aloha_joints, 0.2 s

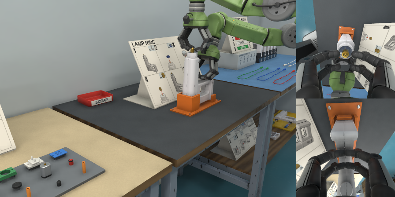R joints -2 -12 42 76 161 114 -2, 514 -101 112, 19 32 -93, -86 51 0, 0, tips 18 -6 129, 18 5 129, -18 6 131, -18 -6 130. L joints -28 21 50 41 59 -146 -120, 549 -47 238, -1 0 -100, 90 -44 -1, 24, tips 18 20 130, 18 -20 130, -18 -18 130, -18 18 130. Torso joints 782. Base. Camera 517 1056 399, 18 -93 -31, -98 -19 1
[-0.480, 0.369, 0.873, 0.708, 1.027, -2.552, -2.090, 0.19, 0.018, 0.020, 0.130, 0.018, -0.020, 0.130, -0.018, -0.018, 0.130, -0.018, 0.018, 0.130, -0.040, -0.203, 0.726, 1.326, 2.806, 1.993, -0.028, 0.00, 0.018, -0.006, 0.129, 0.018, 0.005, 0.129, -0.018, 0.006, 0.131, -0.018, -0.006, 0.130, 0.782, 0.000, 0.000, 0.000]

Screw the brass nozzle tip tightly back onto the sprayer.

[-0.477, 0.390, 0.921, 0.597, 0.950, -2.457, -1.681, 0.18, 0.018, 0.020, 0.130, 0.018, -0.020, 0.130, -0.018, -0.019, 0.130, -0.018, 0.019, 0.130, -0.038, -0.202, 0.721, 1.324, 2.813, 1.986, -0.029, 0.00, 0.018, 0.000, 0.126, 0.018, -0.005, 0.124, -0.018, -0.006, 0.124, -0.018, 0.005, 0.124, 0.782, 0.000, 0.000, 0.000]
